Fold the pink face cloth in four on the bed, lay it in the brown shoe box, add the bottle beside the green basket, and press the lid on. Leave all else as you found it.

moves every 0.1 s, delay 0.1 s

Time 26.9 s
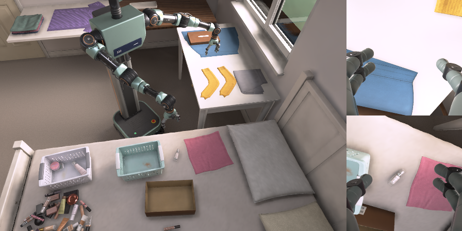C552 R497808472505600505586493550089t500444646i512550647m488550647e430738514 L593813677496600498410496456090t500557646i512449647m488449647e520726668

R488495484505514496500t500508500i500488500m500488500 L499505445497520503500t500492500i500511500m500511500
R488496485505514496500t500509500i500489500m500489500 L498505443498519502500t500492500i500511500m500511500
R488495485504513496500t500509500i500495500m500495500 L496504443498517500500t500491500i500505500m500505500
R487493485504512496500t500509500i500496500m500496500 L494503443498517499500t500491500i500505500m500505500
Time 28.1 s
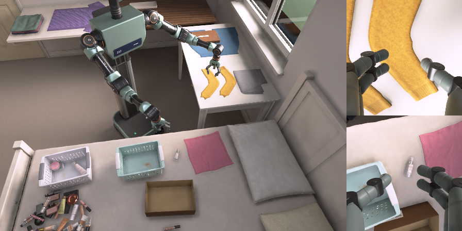C552 R485801455525596516597475495041t500471645i512528646m488528646e415746504 L586816606494600494405496530048t500534646i512469646m488469646e519747646

R490490492505512498500 L486488445498514496500
R490490493505512498500i500501500m500501500 L485487444497513495500
R491489493504511499500t500499500 L485485446497512495500
R492490495504511500500 L485484447498511495500
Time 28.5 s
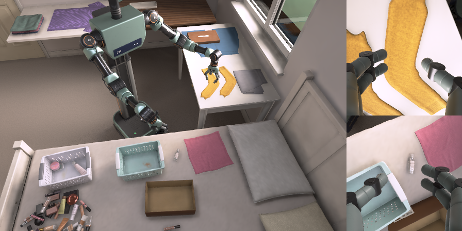C552 R481797451530594517594474477049t500467646i512533647m488533647e411748501 L581812584499600492412503548050t500534645i512467646m488467646e516753635

R493490497505512500500 L484482445498511495500
R495491498505513500500 L483482447498510495500
R496491499505513501500 L482480447498510495500
R499491501505512502500 L482480448499508495500
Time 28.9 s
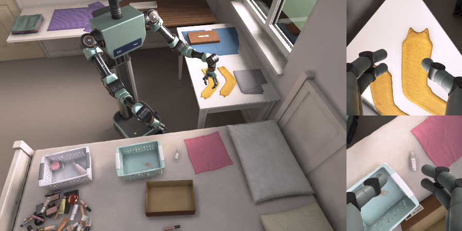C552 R479793450533593518588477460050t500466646i512533647m488533647e409749500 L575805561505599489421511560050t500535645i512467646m488467646e513757621

R501490503506513503500 L482480447500508495500
R504491505506513503500 L480481447501508496500
R506493506505513504500 L479482449501507497500
R509494509505513505500 L476482449503507498500
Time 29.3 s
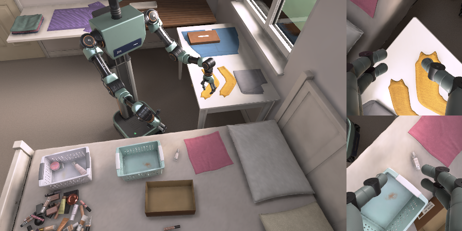C552 R481790451532593519580484443050t500466646i512533647m488533647e410748500 L568797540510599488429515569050t500535645i512467646m488467646e508758603

R511494511505513506500 L474484451505508498500
R514494514504512507500 L471485451506510499500
R516495517503512508500 L468486453507510499500
R517495519502511508500 L466487457509510499500
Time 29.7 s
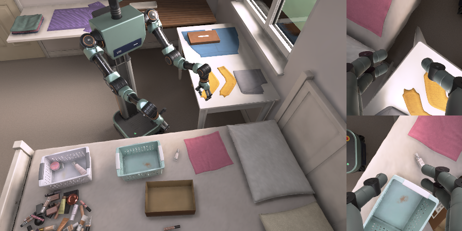C552 R486788456527594520569495428050t500466646i512533647m488533647e415745501 L557791519510599494438511578050t500535645i512467646m488467646e501753583

R517496520501510508500 L465489461510511498500
R515496517500507507500 L470491470509510498500
R511497513500505506500 L477493479506507499500
R506498508 L486495489503504500500
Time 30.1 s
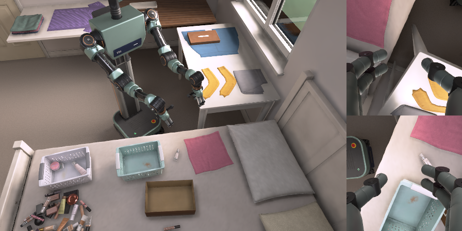C552 R493787462519596518560503420050t500466646i512533647m488533647e422741505 L545787504512599506450501587050t500535645i512467646m488467646e493743567

R502498504500501501500 L494498497501502500500
L499499501
hold
hold
hold
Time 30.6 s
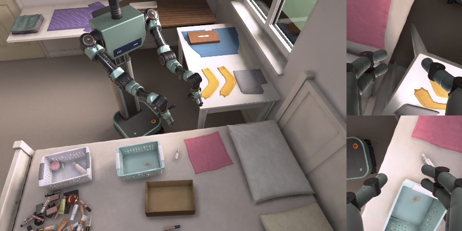C552 R494787464517597518558505419050t500466646i512533647m488533647e424739506 L543787502512599507452500588050t500535645i512467646m488467646e492740564

hold
R498498502 L499498502
hold
hold
hold
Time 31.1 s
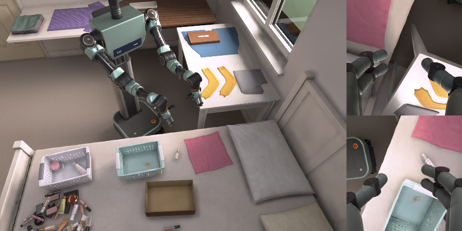C552 R494787464518597518558505419050t500466646i512533647m488533647e424739506 L543787502512599507452500588050t500535645i512467646m488467646e492740564

B500501499
B503506497
B507513492
R500499501 L500499502 B512523487
B516531482
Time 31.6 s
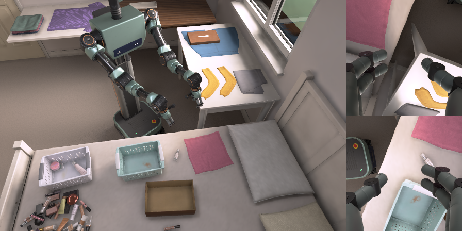C552 R494787463518597518558504418050t500466646i512533647m488533647e426739507 L543786502513599507453500588050t500535645i512467646m488467646e494740564

B521540477
B524546472
B527552469
B531557465
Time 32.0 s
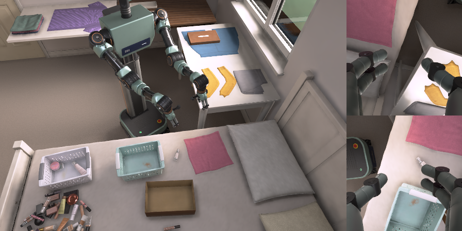C552 R503787461519597517553505415050t500466646i512533647m488533647e436739509 L555787497513599506459500591050t500535645i512467646m488467646e508740562

B533560464
B534564462
B535566461
B536565460
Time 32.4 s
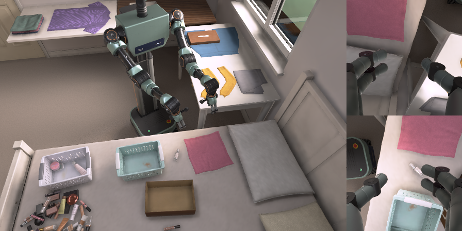C552 R515787457520597515544505410050t500466646i512533647m488533647e454739511 L570786487514599505468500595050t500535645i512467646m488467646e531740557

B535564461
B533561463
B531558466
B528552469
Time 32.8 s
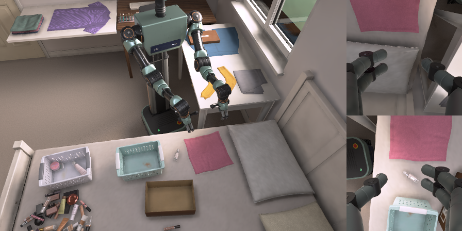C552 R528787451522597512533505406050t500466646i512533647m488533647e473739512 L587787475514599503479500598050t500535645i512467646m488467646e555740549

B524546472
B521540475
B517532481
B512524486
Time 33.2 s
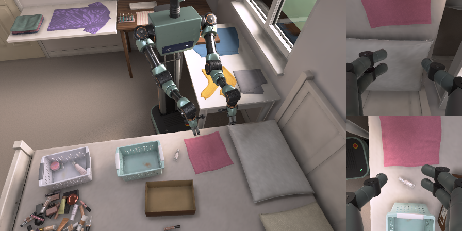C552 R538787446523597511525505403050t500466646i512533647m488533647e488739511 L598787465514599502487500599050t500535645i512467646m488467646e572741541

B508516491
hold
hold
hold
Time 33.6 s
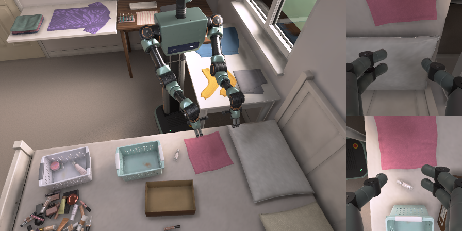C552 R541787444523597510523505403050t500466646i512533647m488533647e493739510 L602787461514599502490500599050t500535645i512467646m488467646e578741538

hold
hold
hold
hold
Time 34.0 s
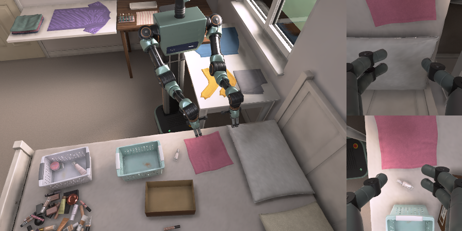C552 R540787444523597510523505403050t500466646i512533647m488533647e493739510 L601786461514599502490500599050t500535645i512467646m488467646e578740538

hold
hold
hold
hold
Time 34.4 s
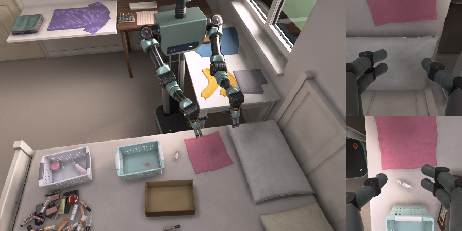C552 R541787444523597510523505403050t500466646i512533647m488533647e493739510 L601786461514599502490500599050t500535645i512467646m488467646e578740538

R500500501 L500500501
R500503501e500502498 L500504501e501502498
R499509501e500508498 L500509502e501508498
R499515502e500514498 L499514502e501514499
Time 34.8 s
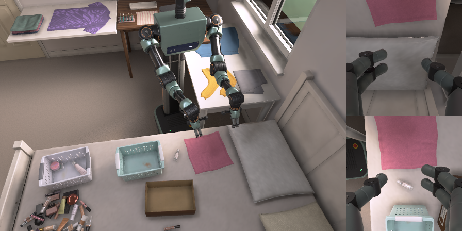C552 R541787444523597510523505403050t500466646i512533647m488533647e493739510 L601787461514599502490500599050t500535645i512467646m488467646e578741538

R499519502e500517498 L500518501e501517498
R499524502e500520498 L499524501e501520499
R499526501e500520498 L500527501e501521499
R500525501e500519498 L500525501e501520499
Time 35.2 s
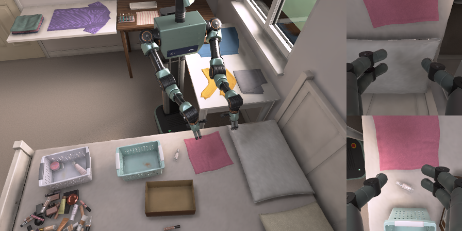C552 R541796444523597510523505403050t500466646i512533647m488533647e493747510 L601795461514599502490500599050t500535645i512467646m488467646e578749538

R500522501e500520498 L500523502e501520499
R499520502e500519498 L499520502e501520499
R499521502e500519498 L499521502e501519499
R499520502e500519498 L499520501e501518498
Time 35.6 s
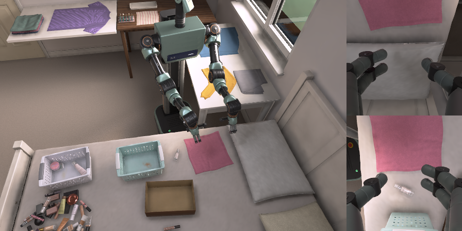C552 R541806444523597510523505403050t500466646i512533647m488533647e493756510 L601805461514599502490500599050t500535645i512467646m488467646e578758538

R499519501e500518498 L500519501e501519498
R500519501e500519498 L500519501e501519498
R500522501e500520498 L500522502e501521499
R500522502e500520498 L500523502e501521499
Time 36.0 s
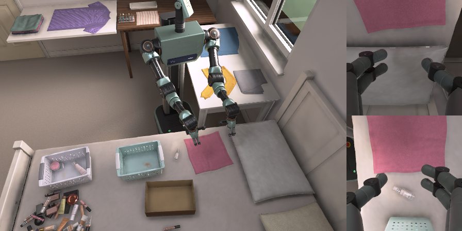C552 R541814444523597510523505403050t500466646i512533647m488533647e493765510 L601814461514599502490500599050t500535645i512467646m488467646e578767538

R499520501e500519498 L500520501e501519498
R499520502e500520498 L499520501e501519498
R499522501e500520498 L499521501e501520498
R499521501e500520498 L499521501e501520499
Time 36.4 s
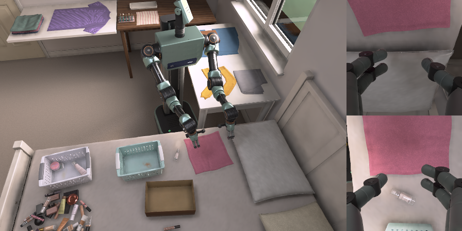C552 R541824444523597510523505403050t500466646i512533647m488533647e493775510 L601823461514599502490500599050t500535645i512467646m488467646e578776538

R500521501e500520498 L500521501e501520499
R500521502e500520498 L500521502e501521499
R500521502e500520498 L500521502e501520499
R499521501e500519498 L500521501e501519499
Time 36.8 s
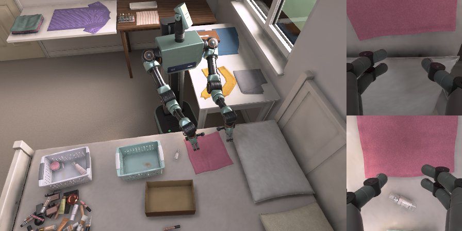C552 R541833444523597510523505403050t500466646i512533647m488533647e493784510 L601833461514599502490500599050t500535645i512467646m488467646e578785538

R499519501e500519498 L499519501e501519498
R499514501e500519498 L499514501e501518498
R500508501e500512498 L499508501e501512498
R500503501 L500503501
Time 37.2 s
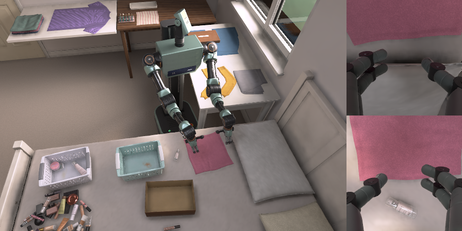C552 R541841444523597510523505403050t500466646i512533647m488533647e493793510 L601841461514599502490500599050t500535645i512467646m488467646e578794538

hold
hold
R498510501499502499500 L498510501499501498500
R497522500497503498500 L497522500498503497500
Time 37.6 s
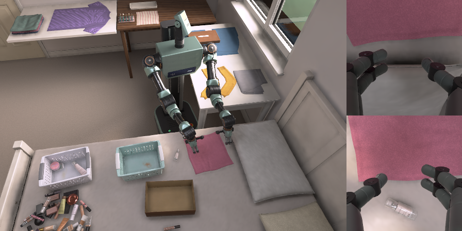C552 R541842444523597510523505403050t500466646i512533647m488533647e493794510 L601842461514599502490500599050t500535645i512467646m488467646e578796538

R495535500495505496500 L495535499497505495500
R495541499494506495500 L495541498496507494500
R495541499494506495500 L494542498497507494500
R496534499495505496500 L496534498497505494500
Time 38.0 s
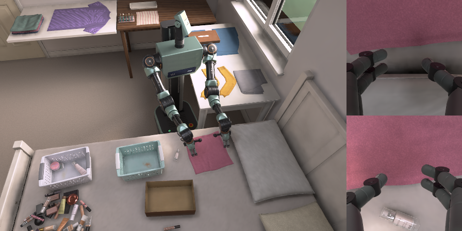C552 R539855443528596503517498401050t500466646i512533647m488533647e490802514 L600855460520598497496504600050t500535645i512467646m488467646e575800541

R497527500496503498500 L497526499497503496500
R499520501498502499500 L498520500
R500514501 L500515501
R500512501 L500513502
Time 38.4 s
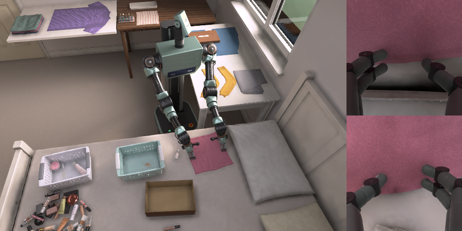C552 R539867443531595497512493401050t500466646i512533647m488533647e488807517 L599867459525596493502507600050t500535645i512467646m488467646e573802542

R499507501 L500507502
R499502501
Li500500501
hold
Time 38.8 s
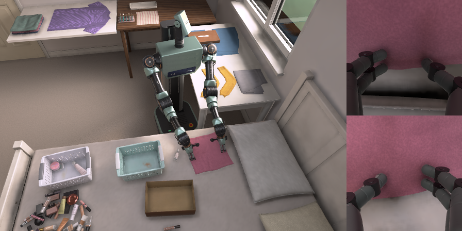C552 R539870443532595496511493401050t500466645i512533647m488533646e488806517 L599870459526596493502507600050t500534645i512467646m488467646e574802542

Rt500504500i500496500m500496500 L499502501t500496500i500503500m500503500
R499502501t500505500i500495500m500495500 Li500505500m500504501
R500503501i500495500
Rt500505500i500495500m500495500 Lt500495500i500505500m500504500
Rt500501500i500495500m500495500 Li500505500m500505500
